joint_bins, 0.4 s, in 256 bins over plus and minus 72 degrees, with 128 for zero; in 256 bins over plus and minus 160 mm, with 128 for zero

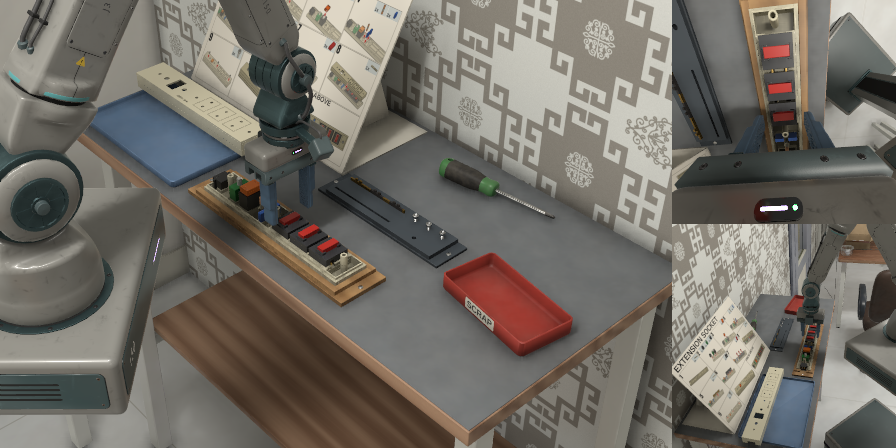R joints -36 28 5 130 -6 22 95, 345 244 63, 0 0 -100, -75 -66 0, 54. Torso joints 579. Base. Camera 434 -976 951, -1 80 -60, 100 1 -1

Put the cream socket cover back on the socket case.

122 125 128 126 129 133 133 190 128 128 128 128
